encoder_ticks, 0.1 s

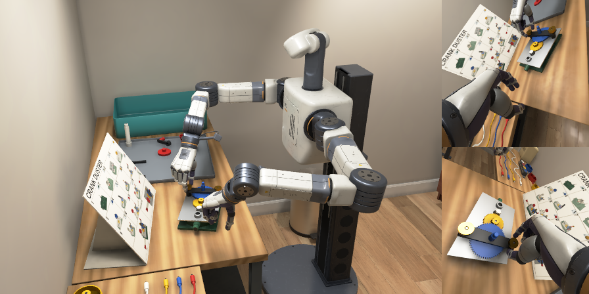R joints 89 15 -90 90 76 -55 21, 548 105 84, 0 -1 -100, 53 85 0, 18, tips 15 23 124, 15 70 125, 6 43 74, -10 40 66, -21 40 59. L joints 81 85 -74 99 113 -67 -39, 489 411 132, 0 0 -100, -64 77 0, 40, tips 15 -20 124, 23 -75 125, 6 -75 125, -10 -41 65, -22 -39 59. Torso joints 607. Base. Camera 677 1453 926, -16 -88 -45, -98 20 -2
3060,2221,1024,3076,2915,1423,2290,18,15,23,124,15,70,125,6,43,74,-10,40,66,-21,40,59,2973,3012,1205,3178,3333,1283,1603,40,15,-20,124,23,-75,125,6,-75,125,-10,-41,65,-22,-39,59,607,0,0,2048

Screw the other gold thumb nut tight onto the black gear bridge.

3022,2209,1078,2982,3108,1402,1902,18,14,23,124,15,69,125,6,44,74,-10,40,66,-21,40,59,2973,3012,1205,3177,3333,1282,1603,40,15,-19,124,23,-75,125,6,-75,125,-10,-41,65,-21,-39,59,607,0,0,2048
